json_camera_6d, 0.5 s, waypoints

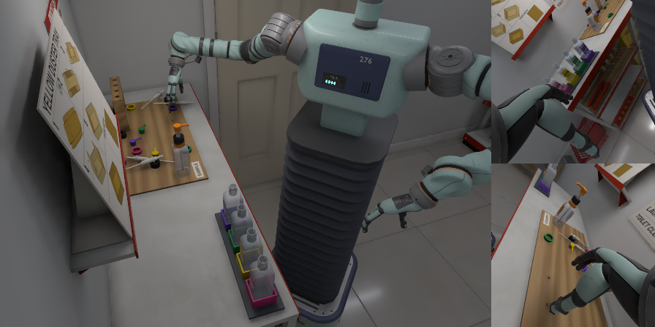R -277 -274 1450, -1 76 65, -29 62 -73, 72, tips 13 -3 105, 18 82 105, 3 82 105. L 346 155 896, -1 76 65, 100 -2 4, 81, tips 13 10 103, 18 -89 104, 3 -90 105. Base. Camera 879, 1 -76 -65
{"right": {"position": [-0.277, -0.274, 1.450], "rotation": [0.956, 0.201, -0.214, -0.293, 0.619, -0.728], "gripper": 0.072, "thumb": [0.013, -0.003, 0.105], "index": [0.018, 0.082, 0.105], "middle": [0.003, 0.082, 0.105]}, "left": {"position": [0.346, 0.155, 0.896], "rotation": [-0.043, -0.647, 0.761, 0.999, -0.018, 0.041], "gripper": 0.081, "thumb": [0.013, 0.010, 0.103], "index": [0.018, -0.089, 0.104], "middle": [0.003, -0.090, 0.105]}, "base": [0.000, 0.000, 0.000]}

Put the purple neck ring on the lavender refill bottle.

{"right": {"position": [-0.322, -0.303, 1.558], "rotation": [0.643, 0.508, -0.573, -0.766, 0.412, -0.494], "gripper": 0.072, "thumb": [0.013, -0.003, 0.105], "index": [0.018, 0.082, 0.105], "middle": [0.004, 0.082, 0.105]}, "left": {"position": [0.346, 0.155, 0.896], "rotation": [-0.043, -0.648, 0.761, 0.999, -0.018, 0.040], "gripper": 0.081, "thumb": [0.013, 0.010, 0.103], "index": [0.018, -0.089, 0.104], "middle": [0.003, -0.090, 0.105]}, "base": [0.000, 0.000, 0.000]}
